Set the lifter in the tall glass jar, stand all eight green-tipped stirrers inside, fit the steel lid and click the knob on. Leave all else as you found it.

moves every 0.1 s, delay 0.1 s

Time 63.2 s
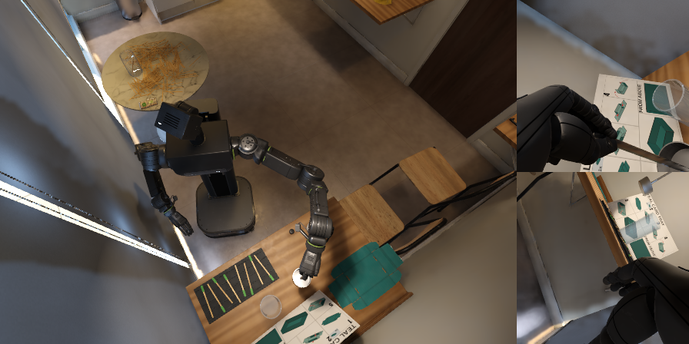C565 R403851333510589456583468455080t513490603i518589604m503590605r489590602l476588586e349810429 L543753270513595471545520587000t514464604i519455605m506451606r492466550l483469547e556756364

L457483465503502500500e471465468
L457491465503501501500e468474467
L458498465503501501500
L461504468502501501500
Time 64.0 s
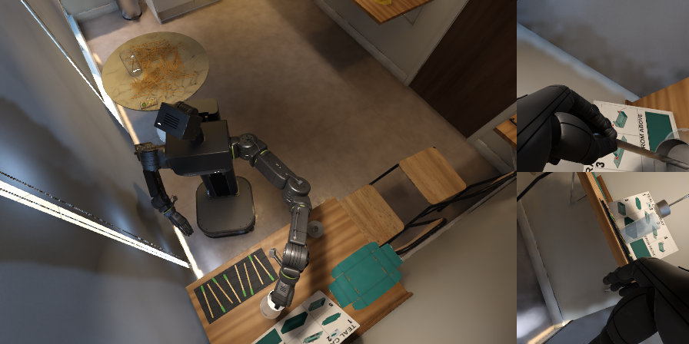C565 R403851333510589456583468455080t513490603i518589604m503590605r489590602l476588586e348810429 L519749249511597478548515587000t514464604i519455605m506451606r492466550l483469547e537742344

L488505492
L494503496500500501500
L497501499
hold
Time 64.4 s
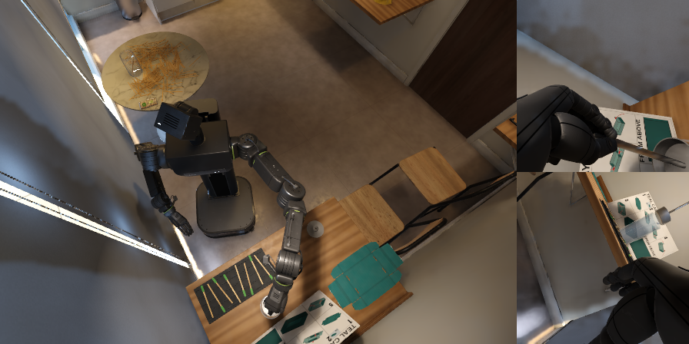C565 R403851333510589456583468455080t513490603i518589604m503590605r489590602l476588586e348810429 L515752245511597479548514586000t514464604i519455605m506451606r492466550l483469547e533742341

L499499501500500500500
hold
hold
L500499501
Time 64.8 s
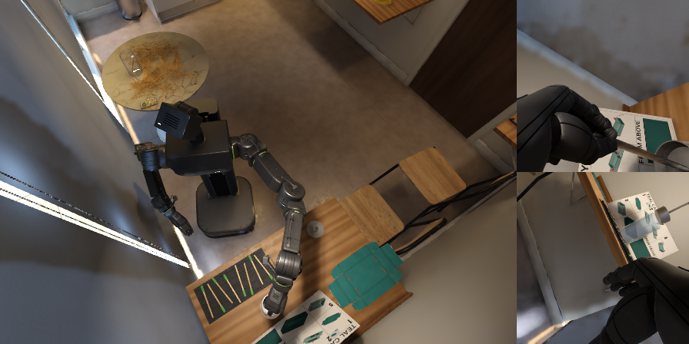C565 R403851333510589456583468455080t513490603i518589604m503590605r489590602l476588586e348810429 L514752245510597479548514587000t514464604i519455605m506451606r492466550l483469547e533742341

L500500500
L500501498
L499502497
L499503497
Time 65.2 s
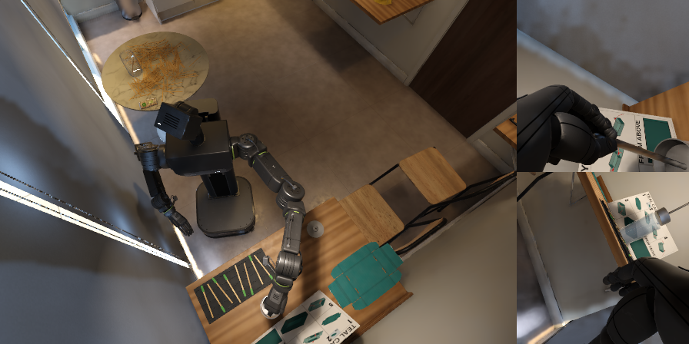C565 R403851333510589456583468455080t513490603i518589604m503590605r489590602l476588586e348810429 L514752245510597479548514587000t514464604i519455605m506451606r492466550l483469547e532742340

L499503497
L499503497
L499503497
L499503497
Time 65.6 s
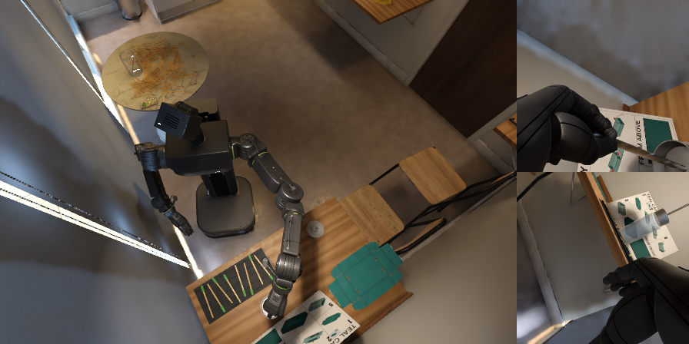C565 R403851333510589456583468455080t513490603i518589604m503590605r489590602l476588586e348810429 L514754243510597479548514586000t514464604i519455605m506451606r492466550l483469547e531742339

hold
L499501500
hold
hold
